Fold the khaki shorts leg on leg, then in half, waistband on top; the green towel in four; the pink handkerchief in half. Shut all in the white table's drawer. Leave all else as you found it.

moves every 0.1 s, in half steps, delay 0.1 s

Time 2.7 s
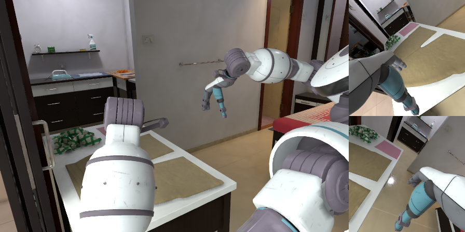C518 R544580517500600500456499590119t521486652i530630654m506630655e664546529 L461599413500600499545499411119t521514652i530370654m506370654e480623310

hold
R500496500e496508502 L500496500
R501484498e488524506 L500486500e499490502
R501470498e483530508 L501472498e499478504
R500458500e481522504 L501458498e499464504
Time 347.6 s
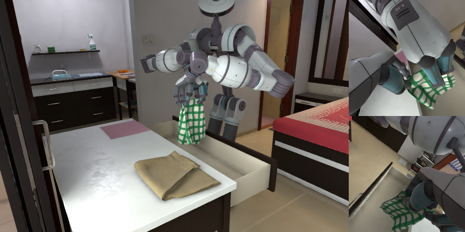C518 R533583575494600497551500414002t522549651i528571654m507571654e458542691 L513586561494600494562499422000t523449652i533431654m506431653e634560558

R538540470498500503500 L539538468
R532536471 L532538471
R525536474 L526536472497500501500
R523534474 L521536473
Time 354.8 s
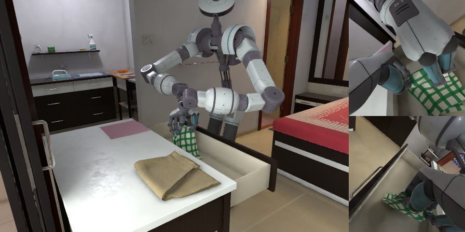C518 R521632604491599494551500414002t522549651i528571654m507571654e451564724 L500635589491599491562499422000t523449652i533431654m506431653e629586573

R475498543e484490547 L474496545
R473496542e486488549 L472494544
R474500541e487488547 L476500542
R480500532e489492536 L481500531
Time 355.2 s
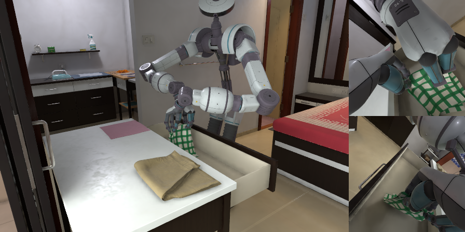C518 R515631612491599494551500414002t522549651i528571654m507571654e448562733 L495634598491599491562499422000t523449652i533431654m506431653e623589575

R487500523e493494524 L488500521
Re495496511 L494500508
R499500502
hold
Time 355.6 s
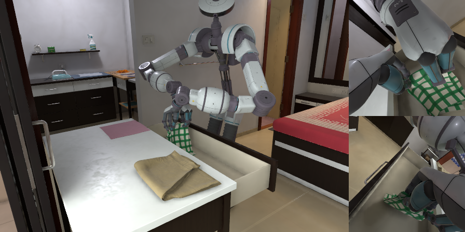C518 R512632617491599494551500414002t522549651i528571654m507571654e446560739 L492634603491599491562499422000t523449652i533431654m506431653e620591577

R500500500
hold
hold
hold
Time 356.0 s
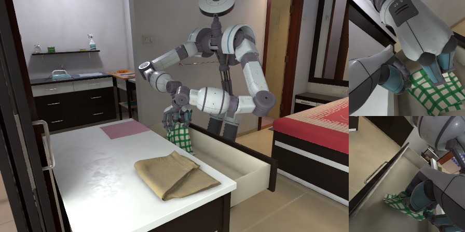C518 R512632617491599495551500414002t522549651i528571654m507571654e446560739 L492634603491599491562499422000t523449652i533431654m506431653e620591577

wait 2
L499500502
R498502503 L498502503
R495504507 L494504508
R490508515 L491508513
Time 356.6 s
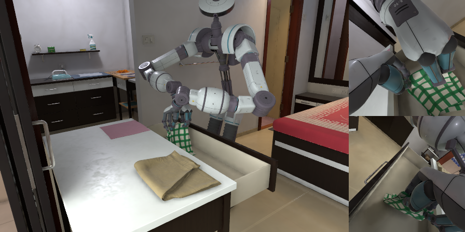C518 R512632618491599495551500414002t522549651i528571654m507571654e446560739 L491634603491599491562499422000t523449652i533431654m506431653e620591577

R488512521 L487512523
R482518529 L482516529
R478522536 L478522536
R476524539 L475524536
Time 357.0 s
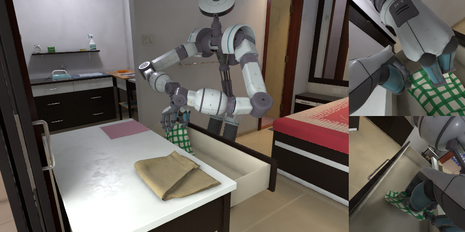C518 R509635622491599495551500414002t522549651i528571654m507571654e446560743 L489637608491599491562499422000t523449652i533431654m506431653e617593579

R476526539 L474528541
R474530541 L476530539
R474532541 L476530542
R477532540e501496542 L477532540
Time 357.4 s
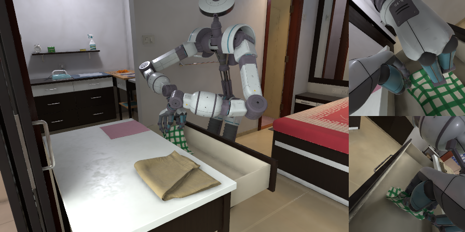C518 R504640630491599495551500414002t522549651i528571654m507571654e446561753 L483642615491599491562499422000t523449652i533431654m506431653e612598583

R478532539e500496539 L478532539
R478532536e502498536 L478532536
R478536536e502502536 L478536536
R479536534e503502534 L477536533
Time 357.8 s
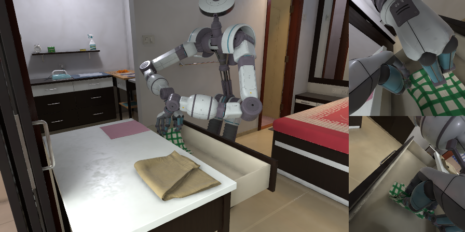C518 R499647638491599495551500414002t522549651i528571654m507571654e446560761 L479649623491599491562499422000t523449652i533431654m506431653e607602587

R479536534e505502532 L479536534
R480536532e504502529 L479536534
R479538534e504500529 L479536534
R479540534e505502528 L480538532
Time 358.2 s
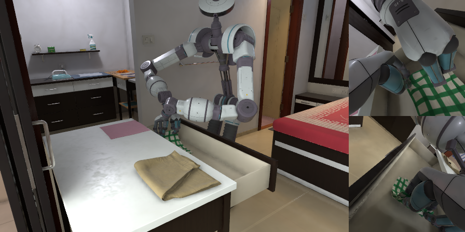C518 R495654644491599495551500414002t522549651i528571654m507571654e446561767 L474656630491599491562499422000t523449652i533431654m506431653e603606593

R480536532e505500528 L479536534
R480536532e505500525 L479538534
R480538532e503500524 L480538532
R480536532e502500521 L480536530
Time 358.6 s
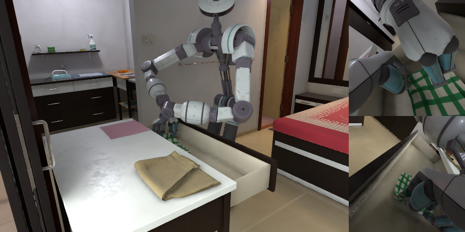C518 R491662651491599495551500414002t522549651i528571654m507571654e447561772 L470664637491599491562499422000t523449652i533431654m506431653e598609598

R482534529e504500519 L482534529
R486528524e504500515 L484528523
R489524519e502500511 L489522519
R494516513e502500508 L492516512
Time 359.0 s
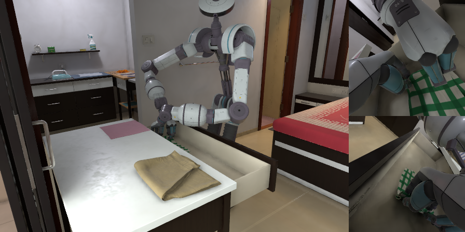C518 R487668656491599495551500414002t522549651i528571654m507571654e448561776 L466670642491599491562499422000t523449652i533431654m506431653e595612603

R497510508e501500506 L494510508
Re501498503
hold
R502502501
